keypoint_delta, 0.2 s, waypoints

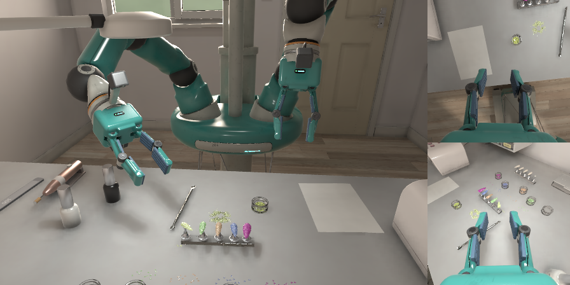R -106 233 420, 61 46 -64, -72 0 -69, 40. L 147 212 511, -8 94 -33, -97 1 26, 44. Camera 331, -1 41 91, 100 2 0

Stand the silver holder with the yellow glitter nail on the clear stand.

R499499501501501500501501500 L500500500
